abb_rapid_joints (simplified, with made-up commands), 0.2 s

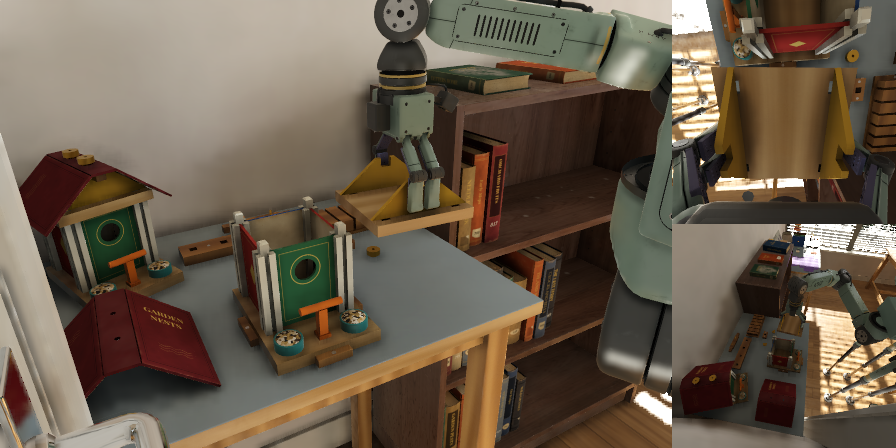R joints 63 108 -72 109 113 -100 -34, 655 -37 165, 0 0 -100, 100 -9 0, 114. Torso joints 594. Base. Camera 77 354 432, 82 -40 -41, -45 -89 -4
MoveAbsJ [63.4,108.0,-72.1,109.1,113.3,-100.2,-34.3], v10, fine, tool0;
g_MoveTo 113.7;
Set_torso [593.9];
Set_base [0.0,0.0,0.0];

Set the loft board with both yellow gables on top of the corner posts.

MoveAbsJ [56.4,111.3,-70.3,104.6,116.2,-102.4,-31.7], v300, fine, tool0;
g_MoveTo 111.0;
Set_torso [593.0];
Set_base [0.1,0.0,0.0];
